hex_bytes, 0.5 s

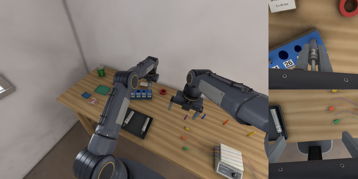R 242 490 324, 0 100 0, 89 0 -46, 110. L 128 616 670, 6 99 10, 87 0 -50, 15. Camera 1548, 0 71 71, 100 0 0

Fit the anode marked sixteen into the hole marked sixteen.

8008008008008008000007D7808974800800800FFD
